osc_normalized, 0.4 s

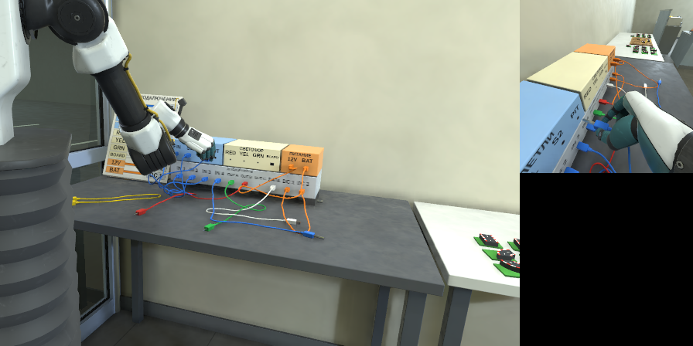R 453 -568 148, 45 -37 -81, -64 -77 0, 4, tips 18 32 124, 16 58 126, 7 46 62, -11 43 55, -22 42 50. Base. Camera -756 -196 395, 88 -42 -23, -42 -91 6

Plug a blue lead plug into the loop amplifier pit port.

[0.020, -0.065, -0.021, 0.015, 0.015, -0.070, 1.00, 0.000, 0.000, 0.000, 0.000, 0.000, 0.000, 0.000, 0.000, 0.000, 0.000, 0.000, 0.000, 0.000, 0.000, 0.000, 0.000, 0.000, 0.000]
